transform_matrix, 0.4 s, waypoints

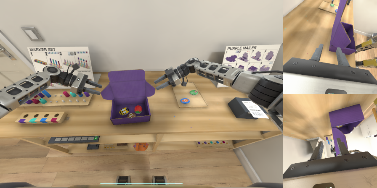R 533 -95 955, -9 82 -57, -99 -11 0, 45. L 495 244 953, 9 -81 -57, -99 -11 0, 44. Base. Head 0 49. Camera 118 0 1341, 66 0 -75, 0 -100 0
right matrix: 0.063 -0.994 -0.088 0.533 -0.568 -0.108 0.816 -0.095 -0.821 -0.001 -0.571 0.955; gripper: 0.045
left matrix: 0.069 -0.993 0.091 0.495 -0.569 -0.114 -0.814 0.244 0.819 0.004 -0.573 0.953; gripper: 0.044
base: 0.000 0.000 0.000
head: 0.001 0.848

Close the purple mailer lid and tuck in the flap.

right matrix: 0.066 -0.994 -0.090 0.524 -0.572 -0.112 0.812 -0.086 -0.817 -0.003 -0.576 0.954
left matrix: 0.069 -0.994 0.090 0.488 -0.568 -0.113 -0.815 0.233 0.820 0.005 -0.572 0.953
